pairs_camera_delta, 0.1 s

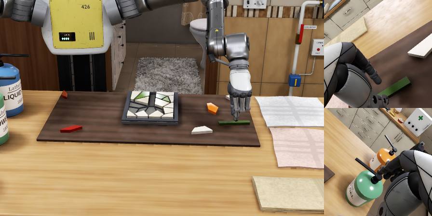R -529 -253 1466, -1 90 43, 13 43 -89, 104, tips 9 -10 133, 25 112 135, 7 113 135, -11 113 131. L 241 21 1550, -2 90 43, -8 -43 90, 12, tips 15 -31 134, 16 -70 135, 7 -47 80, -11 -43 71. Base. Camera 733, 1 -90 -43

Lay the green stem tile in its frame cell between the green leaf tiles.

R: position x=+0 y=+0 z=+0 rotation rx=+0.0 ry=+0.0 rz=-0.1 | L: position x=+0 y=+18 z=+8 rotation rx=+0.1 ry=-0.6 rz=-0.3 grip=-1 thumb thumb_x=+0 thumb_y=+0 thumb_z=+0 index index_x=+1 index_y=+0 index_z=+0 middle middle_x=+0 middle_y=+0 middle_z=-1 ring ring_x=+0 ring_y=+0 ring_z=+0 | base forward=+0 left=+0 turn_left=+0.0
